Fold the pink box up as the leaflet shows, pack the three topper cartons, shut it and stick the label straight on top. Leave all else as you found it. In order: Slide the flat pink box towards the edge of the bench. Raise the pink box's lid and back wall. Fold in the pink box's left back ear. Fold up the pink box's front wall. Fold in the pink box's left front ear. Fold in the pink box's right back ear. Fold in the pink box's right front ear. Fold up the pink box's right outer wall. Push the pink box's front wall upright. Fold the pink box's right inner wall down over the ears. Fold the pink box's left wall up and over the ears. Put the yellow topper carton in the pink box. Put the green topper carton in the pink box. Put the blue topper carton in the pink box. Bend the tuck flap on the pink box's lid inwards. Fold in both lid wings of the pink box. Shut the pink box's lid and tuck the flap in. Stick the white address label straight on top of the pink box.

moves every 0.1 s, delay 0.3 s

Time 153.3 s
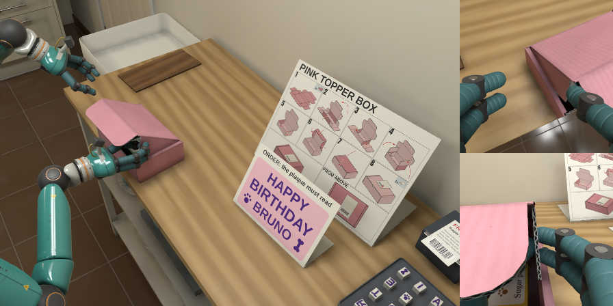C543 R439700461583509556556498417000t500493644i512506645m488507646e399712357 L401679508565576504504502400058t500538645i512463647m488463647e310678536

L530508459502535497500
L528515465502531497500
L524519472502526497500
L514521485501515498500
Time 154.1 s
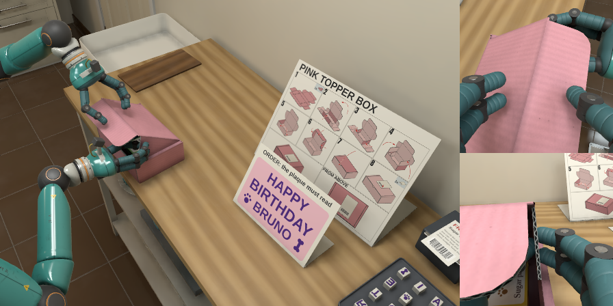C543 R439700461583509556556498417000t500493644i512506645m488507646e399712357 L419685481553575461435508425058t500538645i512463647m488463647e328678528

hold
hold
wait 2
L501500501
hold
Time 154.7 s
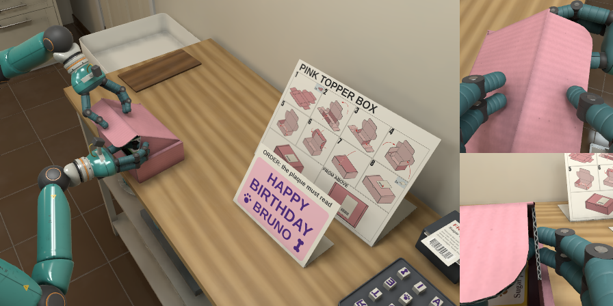C543 R439700461582509556556498417000t500493644i512506645m488507646e399712357 L419687481554575462435508424058t500538645i512463647m488463647e327680527

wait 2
Rt500512494i500489495m500491496
Rt500501500i500499500m500499500e495503500
Rt500499500i500501500m500502500
Rt500498500i500503500m500503500
Rt500497499i500503499m500504499
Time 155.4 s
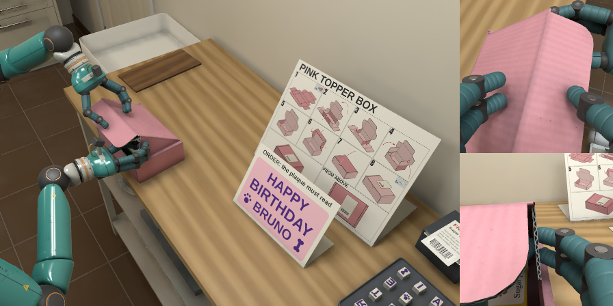C543 R439700461582509556556498417000t500493644i512506645m488507646e399712357 L419687482554575462435508424058t500538646i512463647m488463647e327680527

Rt500492500i500508500m500508500
R500499500500500499500t500485500i500513501m500513500
Rt500488501
Ri500508501
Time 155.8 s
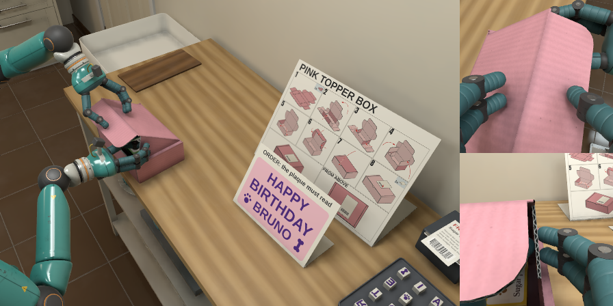C543 R439700461582509556556498417004t500489645i512509645m488511646e397712357 L420687482554575462435508424058t500538646i512463647m488463647e327679527

hold
Ri500502500e497503500
Re493505500
R497500496501496501500e491505491
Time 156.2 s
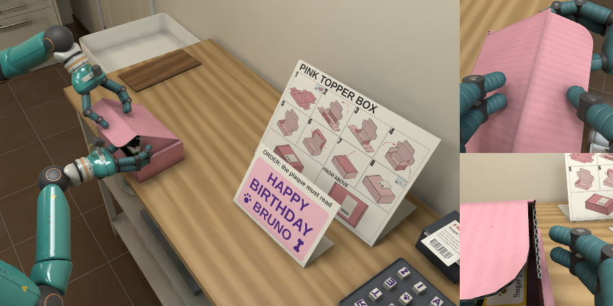C543 R439700461582509556556497417027t500477645i512521646m488522646e397712357 L420687482554575462435508424058t500538646i512463647m488463647e327679527

R492500491502490502500e491502474
R489502486502485501500e493498462
R490501485502482500500e496492457
R497501484500485505500e502487462
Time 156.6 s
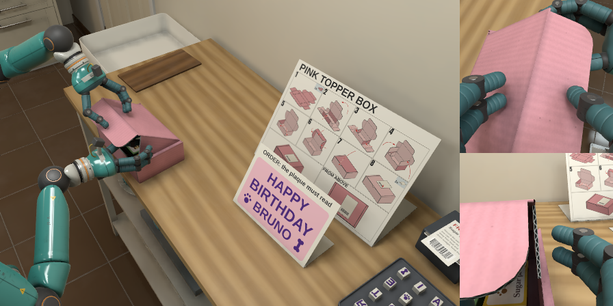C543 R438700461581509558558498419029t500476645i512523646m488523646e395714356 L420687482554575462435508424058t500538646i512463647m488463647e327679527

R510499482498491513500e512481472
R519499481496496519500e520477479
R522499480495498521500e522474482
R519501488497496526500
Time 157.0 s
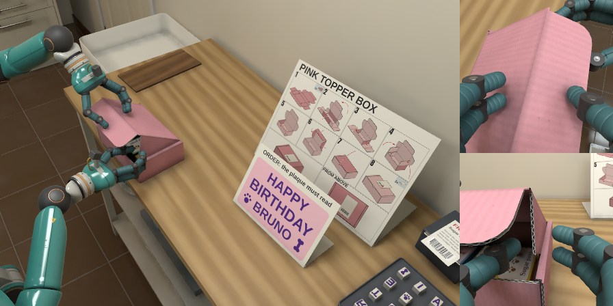C543 R434700455566510574575502434029t500476645i512523646m488523646e393711339 L420687481554575462435508424058t500538646i512463647m488463647e327679527

R514505503501493534500
R511509512504492538500
R510509513504493537500
R509509512504493534500
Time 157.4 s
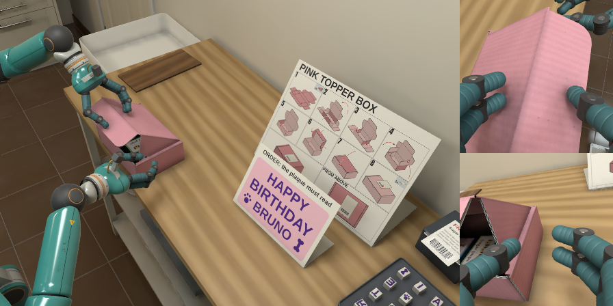C543 R443701448551536578574528438029t500476645i512523646m488523646e406696331 L420687482554575462435508424058t500538646i512463647m488463647e327679527

R509508512504494533500e517483511
R509508511504494532500e506505521
R505508512503494526500e498519525 L499501500502500497500
R498509512502496514500 L499504500507500492500
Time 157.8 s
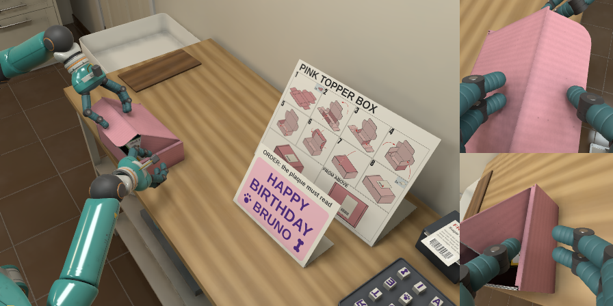C543 R447705453520549585554567449029t500476645i512523646m488523646e415685334 L420687482554575462435508424058t500538646i512463647m488463647e327680527

R495512509 L500507500510500488500
R496515504 L501508501510500487500
R498514501 L504509503508500489500
R499509501 L508510505506500492500
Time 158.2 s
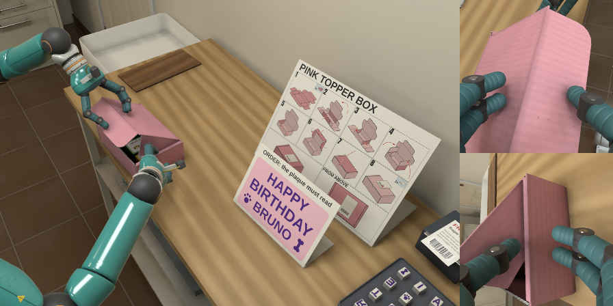C543 R449709458500549587535582454029t500476645i512523646m488523646e415691341 L420688482558574465436515425058t500538645i512463647m488463647e325681528

L510510508
L512510509499500502500
L512509509496500506500
Rt500503500 L510510508495500506500
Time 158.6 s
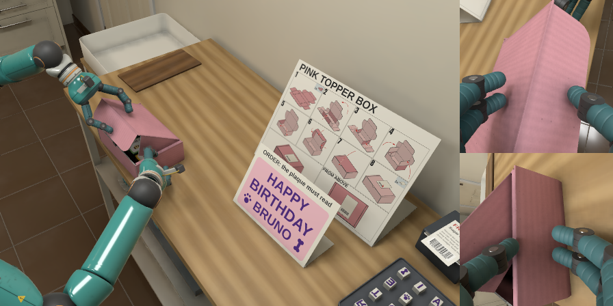C543 R448713459500548588535582455031t500474646i512523646m488523646e414693342 L422692483570567474440534428059t500539645i512463647m488463647e320686528

L506512505496500505500t500498500
Rt500504499 L502514501
Rt500505499 L499516498t500497500
L497518497501499499500t500496500i500502500m500504500
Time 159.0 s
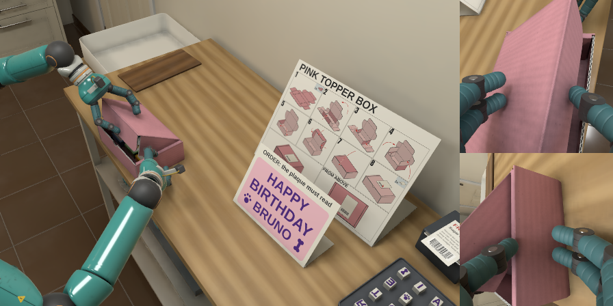C543 R448713459500548588535582455032t500474646i512523646m488523646e414693342 L425695486565570470437527427060t500540645i512463647m488463647e323685527

R499504501499500500500t500505499 L496517497t500491499i500506499m500509500
Lt500493499i500505499m500509500
Rt500506499 L500507500
hold
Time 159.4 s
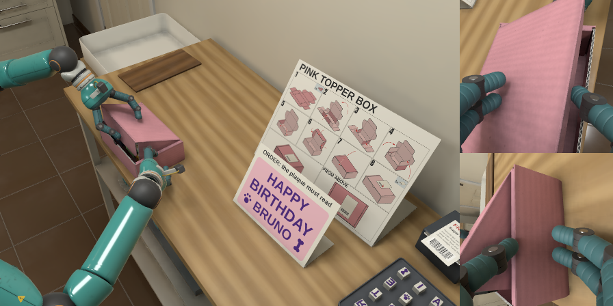C543 R448713459500548588535582455032t500474646i512523646m488523646e414693342 L424700485565570470437528427064t500541646i512464647m488458646e320688526

Rt500507499
R499502500 L499505500496500504500t500494500i500499501m500509500
R500498499 L497504499493500509500t500501500i500492501m500502500
R501496498t500507499 L496503499490499513500t500508500i500484501m500496500
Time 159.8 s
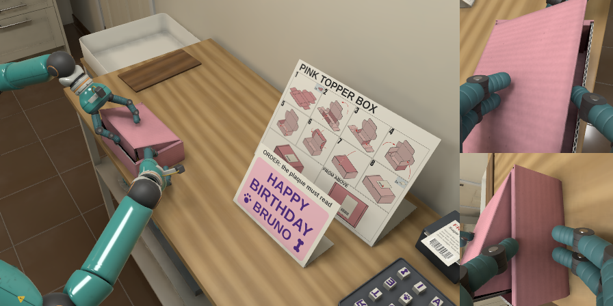C543 R448713459500548588534582455031t500474646i512523646m488523646e414693342 L424701485566570471438529427061t500541645i512468646m488457646e320688526

R501497499 L496504499489499514500t500510500i500483500m500494500
R502495499t500503499 L495505498489499513500t500510500m500494500
R503489497 L496504498490500513500t500506500
R509482490497499496500t500497500 L497504498491500513500t500502500i500497500m500497501
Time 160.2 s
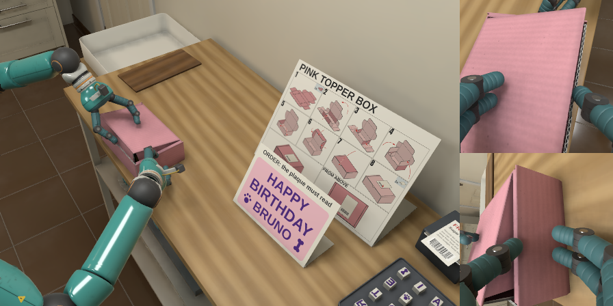C543 R448712458500548587534582454026t500480645i512523646m488523646e414692342 L423702484556574463435512425076t500547646i512456647m488452646e323687526

R521477482490496487500t500495501 L498503497491499511500
R529477474484494479500 L497504497492499510500m500502501
R533479470482494476500 L497505498494500508500
R534484468481494476500 L497507498496500506500m500507501
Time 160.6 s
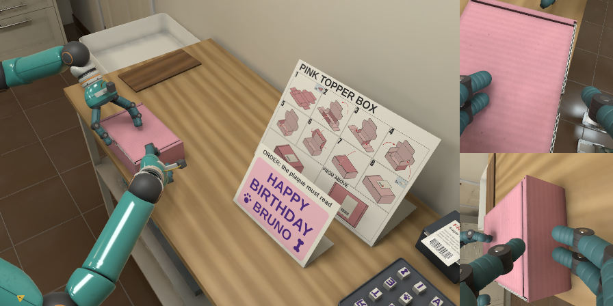C543 R452705454502554584542576450026t500479645i512523646m488523646e418686340 L421703483544577454435493424088t500552646i512449647m488444646e327684524

R536488466480493476500t500499500 L497508498497500505500m500509501
R535492465480493475500 Lm500511501
R535494464481493475500 Lm500513501
R534497464481494475500 Lm500514502
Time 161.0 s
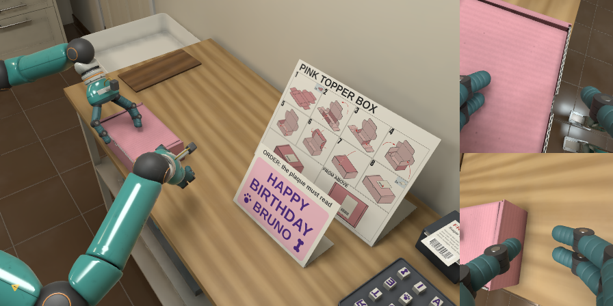C543 R465698441515570569566545440029t500477645i512523646m488523646e422674337 L421702483541577451435487425090t500552646i512449647m488441646e328683524

R534498463481494475500 Lm500515502
R534499463481493475500 Lm500516502
R534500463481493476500e496484486 L497508498m500518502
R534501463481494476500e495486486 Lm500518502
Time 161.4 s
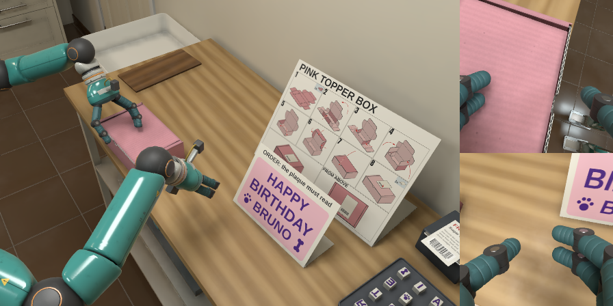C543 R482696422540579547581494442030t500476645i512523646m488523646e424661331 L421702483541578452435487425089t500552646i512449647m488442645e329683524

R534501462481494475500e494490485 Lm500519501
R533503462481494475500e493495486 Lm500517501
R535502462481494475500e492497486
R535501462482494475500 Lm500515501
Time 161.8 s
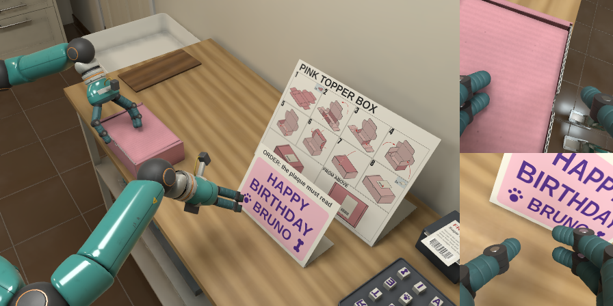C543 R495696408560573532578455456030t500476645i512523646m488523646e422656326 L421702483541578452435487425087t500552646i512449647m488447646e329683524

R534504461481493475500
R535503461481493475500 Lm500510501
R536502461481494474500
R528502469485495479500 Lm500509501
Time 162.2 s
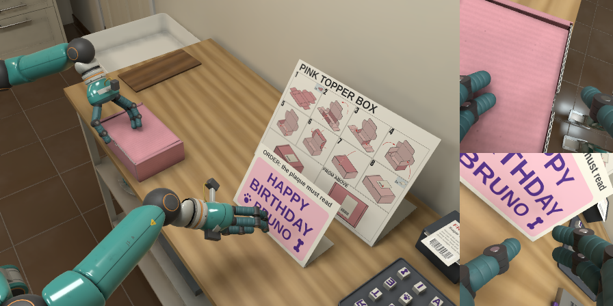C543 R510696391581555520558421481030t500476645i512523646m488523646e419655320 L421702483540578452435487425084t500552646i512449647m488453646e329683524

R514502484492497489500 Lm500508501
Lm500507501
hold
Lm500506501
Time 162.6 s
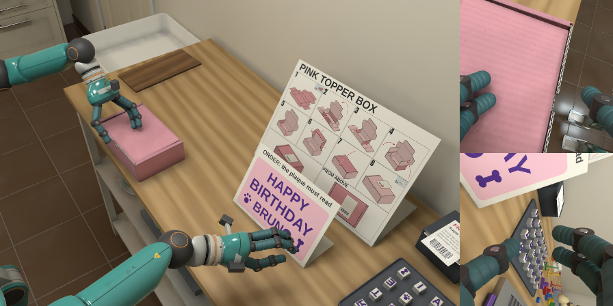C543 R523697376593531517530405508030t500476645i512523646m488523646e415660317 L421702483540578452436487425084t500552646i512449647m488452646e329683524

R500500500 L498502497t500492500i500507500m500511500
L498489497t500487500i500512500m500513500
L500482502499502500500i500512500
L504484513502506493500t500492500i500512500m500512500
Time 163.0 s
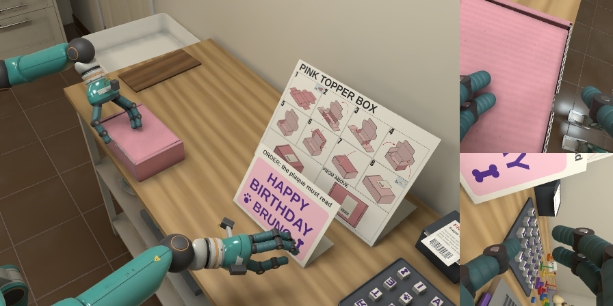C543 R523697376594531517530405508030t500476645i512523646m488523646e415661317 L421702483540578452435486425084t500552646i512449647m488452647e329683524

L506495520505509490500t500496500i500512500m500512500
L507499524506511488500t500491500i500512500m500512500
L508499525507511487500t500488500i500512500m500512500
L508501524506511487500t500488500i500512500m500512500
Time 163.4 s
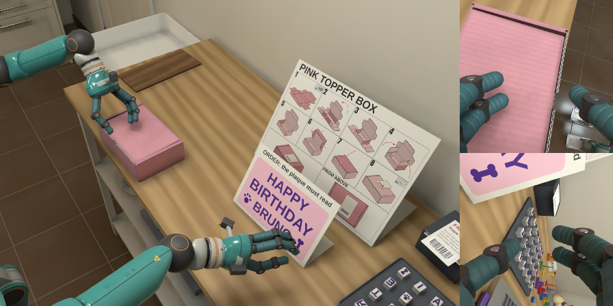C543 R523696376594531517530405508030t500476645i512523646m488523646e415660317 L422697486541577450431491429058t500540646i512462647m488467647e329680525

L508501523506511487500t500487500i500512500m500512500
L508500524507511487500t500487500i500513500m500505500
L508500524507510487500t500487500i500511500m500506500
L507500524507510486500t500494500i500506500
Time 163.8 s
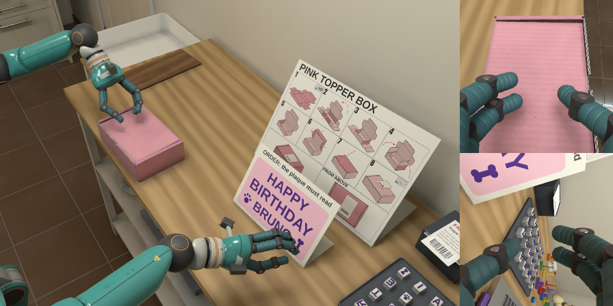C543 R523696376594531517530405508030t500476645i512523646m488523646e415661317 L426696498548572450419514443029t500526646i512478647m488483647e327679527

L506500520506509489500t500494500i500504500
L503501511503505495500t500494497i500505498m500505498
L501500502t500497500i500501500m500501500
Lt500499500
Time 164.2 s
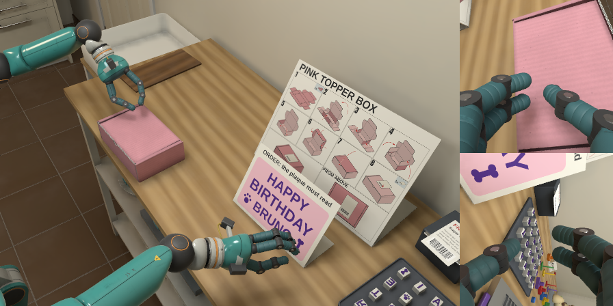C543 R523696376594531517530405508030t500476645i512523646m488523646e415661317 L429696507554567449416534457010t500515646i512488647m488488647e327679528

hold
hold
hold
L500501500
hold
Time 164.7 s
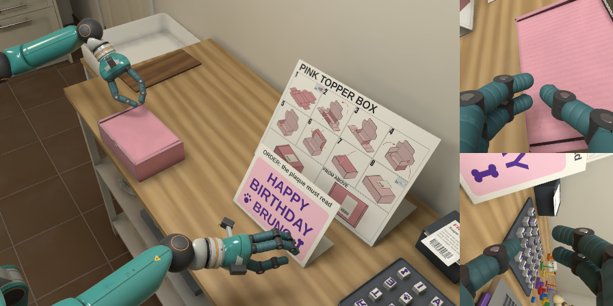C543 R523696376594531517530405508030t500476645i512523646m488523646e415661317 L429696508554567449416535459006t500512646i512489647m488489647e327679528

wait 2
B501497501
B501493503
L501501499 B501490504
B502486506
B503483507
B503480509
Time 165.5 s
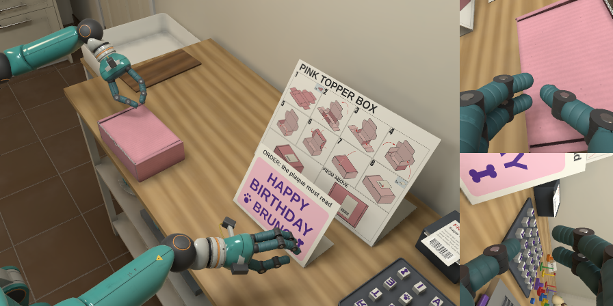C543 R524696376593531518530405508030t500476645i512523646m488523646e416661316 L430696507554567449416535458006t500512646i512489647m488489647e328679527

B504477510
B504474511
B505471512
B505469513
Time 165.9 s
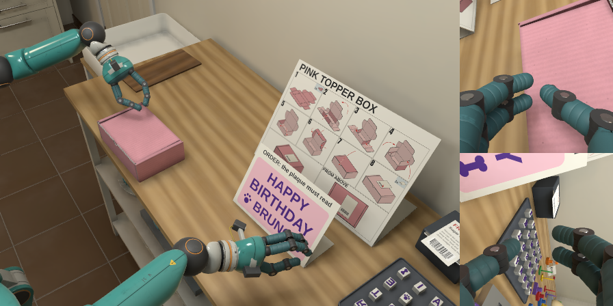C543 R530697375593531520530405509030t500476645i512523646m488523646e423661313 L433696504555567450417535456006t500512646i512489647m488489647e330679522

B505467514
B505465514
B506463515
B506462516
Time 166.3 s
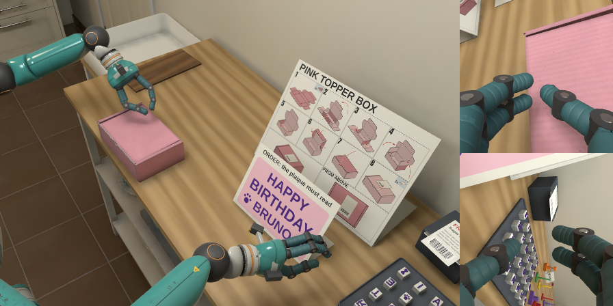C543 R541697373592531524529405510030t500476645i512523646m488523646e438661307 L439696498557567453419535453006t500512646i512489647m488489647e336679511

R501501500 B507461517
B507461517
B506461516
B506461516
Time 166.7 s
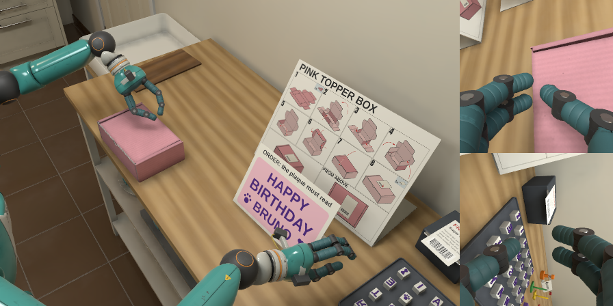C543 R554697372591531528529405511030t500476645i512523646m488523646e454661301 L446696492559567455422535449006t500512646i512489647m488489647e342679500

B506461516
B506462516
B506463516
B506465515
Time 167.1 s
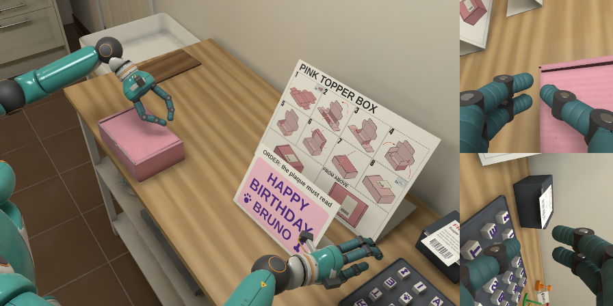C543 R566697371590531532528405512030t500476645i512523646m488523646e467661296 L453696487561567458424535446006t500512646i512489647m488489647e348679491

B506466514
B505469513
B505471512
B504473511
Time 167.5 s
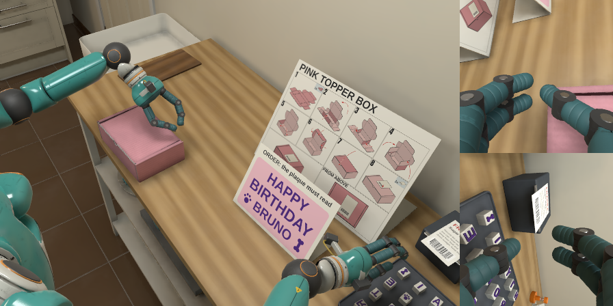C543 R580697371588531536528405514030t500476645i512523646m488523646e487661291 L461696481563567461427535442006t500512646i512489647m488489647e356679479

B504475511
B503479509
B503482507
B502486506
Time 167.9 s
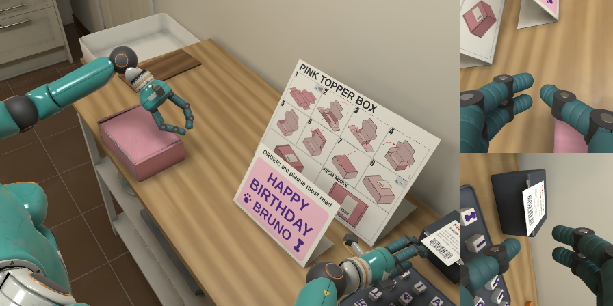C543 R588697372587531539527405515030t500476645i512523646m488523646e496661289 L466696477564567463429535440006t500512646i512489647m488489647e361679473

B502489505
B501492503
B501496502
hold
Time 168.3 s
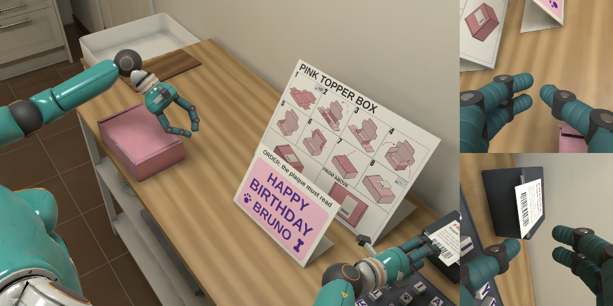C543 R594697372586531541527405515030t500476645i512523646m488523646e505661287 L469696475565567465430535438006t500512646i512489647m488489647e365679468

hold
hold
hold
hold
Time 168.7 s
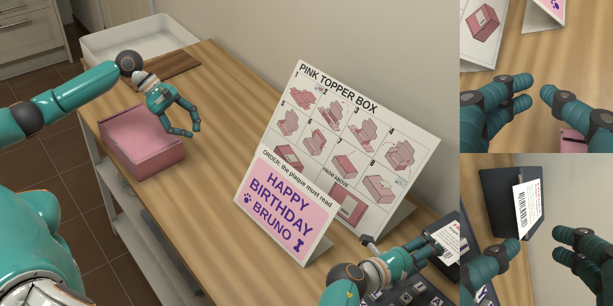C543 R595697373586531541527405515030t500476645i512523646m488523646e507661287 L470696475565567465430535438006t500512646i512489647m488489647e366679467

R500509504
R501518508
R501522510500501500500
R501520510
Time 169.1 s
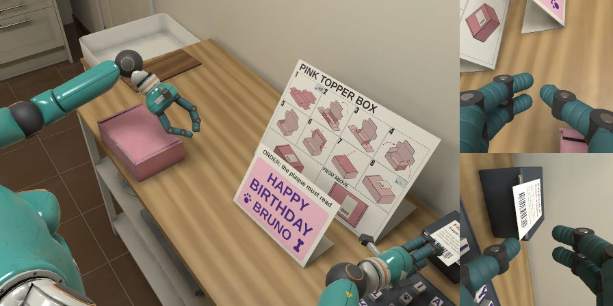C543 R595698373586531541527405515030t500476645i512523646m488523646e507662288 L470696475565567465430535438006t500512646i512489647m488489647e366679467

R500512506
R500504502
hold
hold
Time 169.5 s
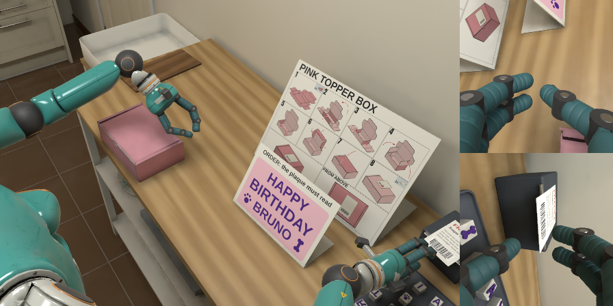C543 R595706377586531541527405515030t500476645i512523646m488523646e507668292 L470696475565567465430535438006t500512646i512489647m488489647e366679467

R513501506498500503500t500504500i500496500m500496500
R524501512496500506500t500505500
R523499513497500505500t500505500i500496500m500496500
R514500508t500505500i500496500m500496500
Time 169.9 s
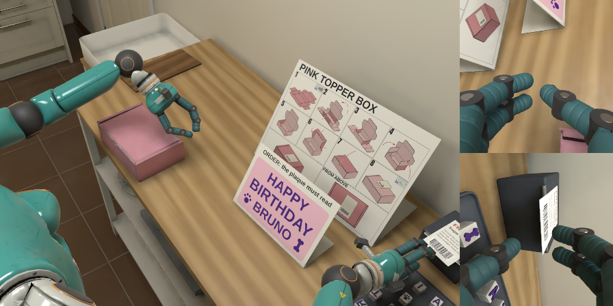C543 R596706377586531541527405516030t500476645i512523646m488523646e507669292 L470696475565567465430535438006t500512646i512489647m488489647e366679467

R510501505t500505500i500496500m500496500
R509500504t500505500i500496500m500496500
R506500503t500505500i500496500m500496500
Rt500505500i500496500m500496500
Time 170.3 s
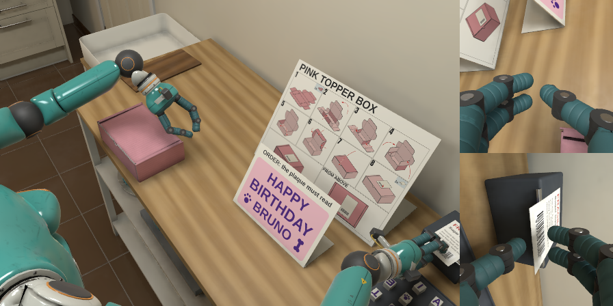C543 R605706381584537539533407518017t500483645i512517646m488518646e510667303 L470696475565567465430535438006t500512646i512489647m488489647e366679467

Rt500505500i500496500m500496500
Rt500505500i500495500m500496500
Rt500505500i500495500m500496500
Rt500505500i500495500m500495500
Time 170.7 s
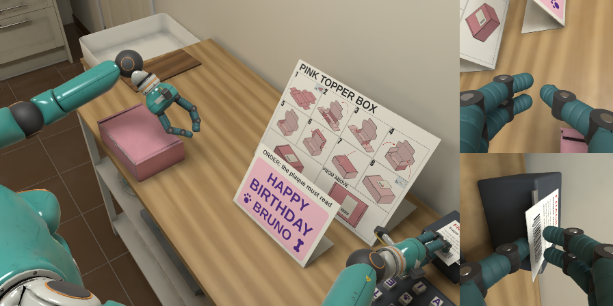C543 R607706382584537539533407519008t500488645i512514646m488514646e510667304 L470696475565567465430535438006t500512646i512489647m488489647e366679467

Ri500495500m500495500
R500498500i500499500m500495500
R502491501499500503500t500503498i500497499m500498499
R504482502497500505500t500509495i500494497m500495497
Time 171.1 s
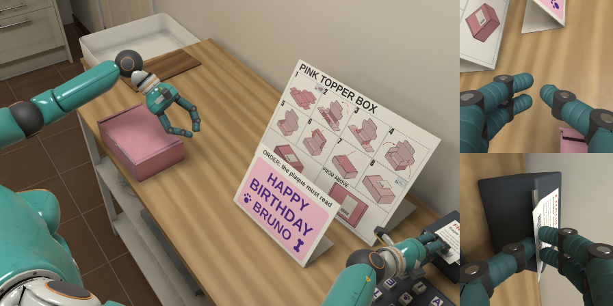C543 R607706382584537539533407519000t500493646i512509647m488509647e510667304 L470696475565567465430535438006t500512646i512489647m488489647e366679467

R505477503496500507500t500513493i500491496m500492496
R505478504495500507500i500490496m500491496
R507478505495500507500t500512494e505475514
R509480506496500507500e504478517
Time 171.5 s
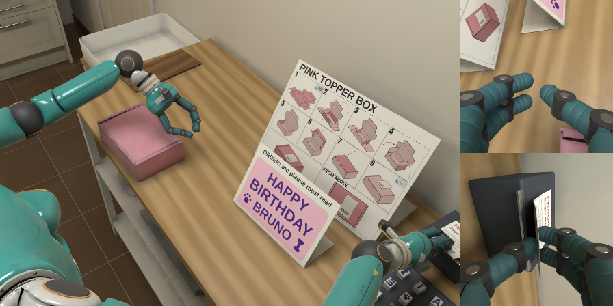C543 R608700383582544538538410521000t500494645i512508647m488508646e512660306 L470696475565567465430535438006t500512646i512489647m488489647e366679467

R511480507497500506500i500491496
R511481508497499505500
R509474506498499503500
R505466504499498502500
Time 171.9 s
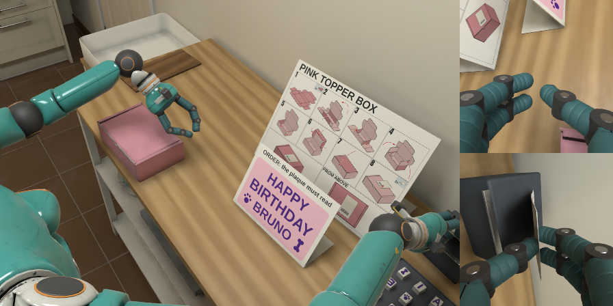C543 R612692385577554535547416526000t500495645i512507646m488508646e514651313 L470696475565567465430535438006t500512646i512489647m488489647e366679467

R494456499500498501500m500491496
R481450495500497500500
R467453492500496500500
R457461492500496500500
